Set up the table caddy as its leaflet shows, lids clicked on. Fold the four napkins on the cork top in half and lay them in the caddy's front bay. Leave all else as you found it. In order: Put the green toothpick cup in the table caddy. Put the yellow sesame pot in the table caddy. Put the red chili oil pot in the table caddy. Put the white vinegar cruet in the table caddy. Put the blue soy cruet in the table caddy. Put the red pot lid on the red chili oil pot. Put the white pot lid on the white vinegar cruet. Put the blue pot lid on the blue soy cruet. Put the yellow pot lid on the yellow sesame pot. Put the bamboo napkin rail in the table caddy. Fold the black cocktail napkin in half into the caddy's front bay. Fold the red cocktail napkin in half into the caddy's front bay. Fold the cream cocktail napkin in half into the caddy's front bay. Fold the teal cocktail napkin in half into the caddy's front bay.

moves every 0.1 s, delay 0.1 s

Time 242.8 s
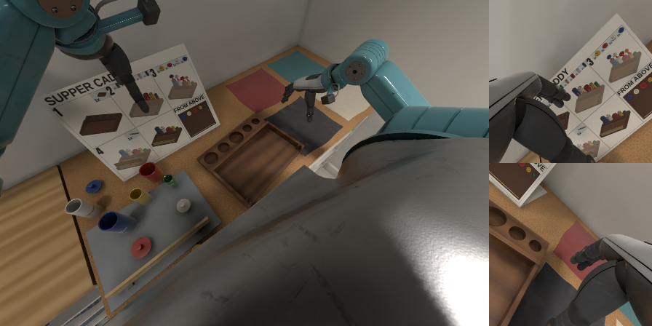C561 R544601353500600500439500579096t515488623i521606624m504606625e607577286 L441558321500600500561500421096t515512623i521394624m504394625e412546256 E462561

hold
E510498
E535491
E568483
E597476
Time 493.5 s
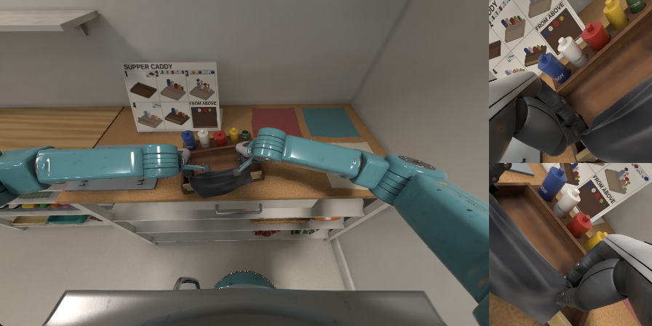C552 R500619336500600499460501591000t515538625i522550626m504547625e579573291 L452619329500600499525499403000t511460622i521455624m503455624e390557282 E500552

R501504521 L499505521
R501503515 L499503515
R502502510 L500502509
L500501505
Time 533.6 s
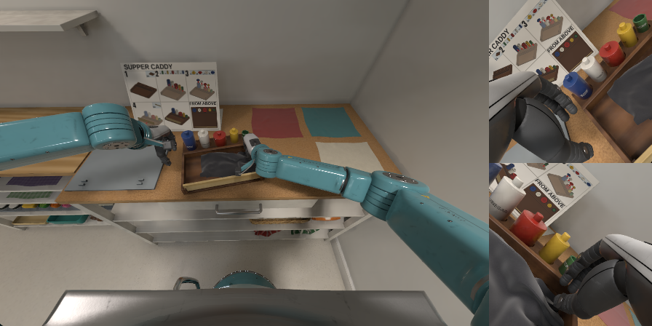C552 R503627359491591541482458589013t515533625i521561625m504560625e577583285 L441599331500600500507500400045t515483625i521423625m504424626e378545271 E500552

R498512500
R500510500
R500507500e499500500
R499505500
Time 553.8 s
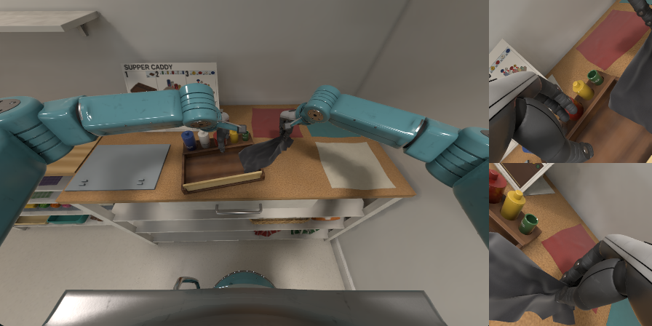C552 R539608362500600500476500597000t515539625i522551626m505551626e598556289 L484596343500600500493500400045t515483625i521423625m504424626e410546297 E500552

R530498496500503499500e519494488 L527503504501503500500
R530499495500503499500 L527504504500503500500
R530499495500503500500 L527504504500503500500
R530500494500503500500 L527503504501503500500e523500505
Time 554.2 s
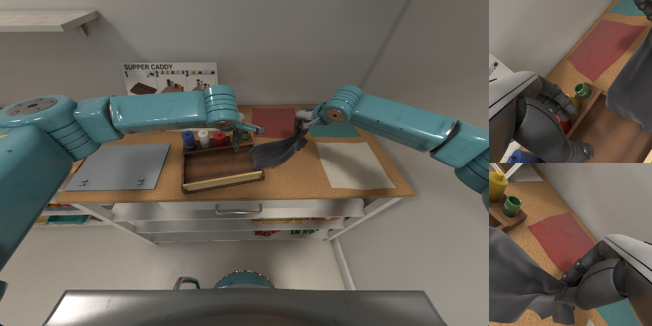C552 R554607360500600500480500598000t515539625i522551626m505551626e608554282 L497598345500600501488501401045t515483625i521423625m504424626e423548301 E500552

R530500494500503500500 L527503504501503499500e524498505
R529500494500503500500 L526504504501503499500
R527500495500502500500 L524503503
R524500496500502500500 L522503503500502500500
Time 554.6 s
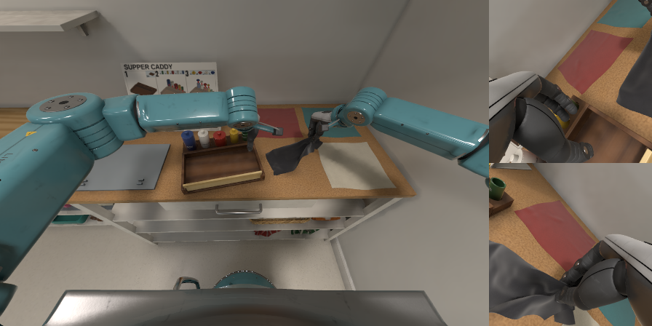C552 R565606357500600501484500599000t515539625i522551626m505551626e614553277 L507599346500600502485502401045t515483625i521423625m504424626e430547302 E500552

R519500496500502500500 L518502503500502500500
R515500497500502500500 L514502502501502500500
R511500498 L509501501
R507500499 L506501501
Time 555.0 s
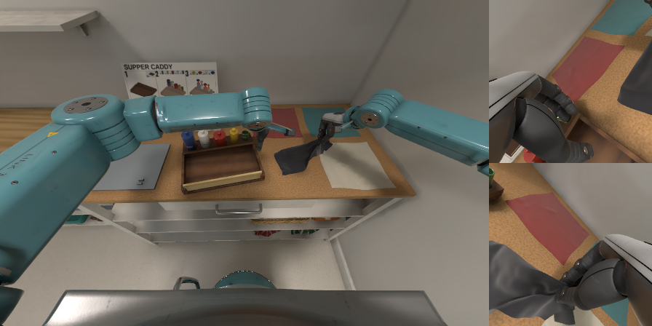C552 R573606356500600501487499599000t515539625i522551626m505551626e618552272 L514600347500600502482502402045t515483625i521423625m504424626e439548302 E500552

hold
R501500500
hold
hold
R500500499501500500500 B501500500
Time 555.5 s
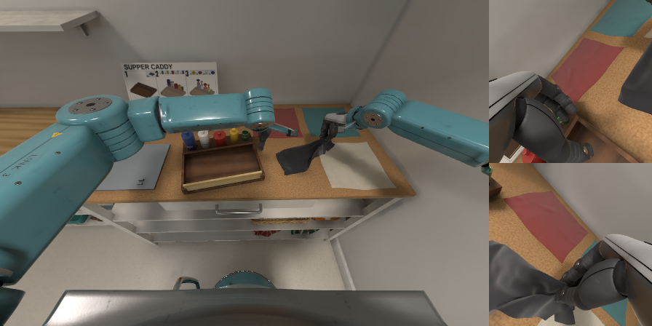C552 R574607356500600501487499599000t515539625i522551626m505551626e619552271 L515600347500600502482502402045t515483625i521423625m504424626e439549302 E500552

R499500498 B502499500
R498500496 B504498500
R498500494 L501500500 B506498500
R497501492 B508497500
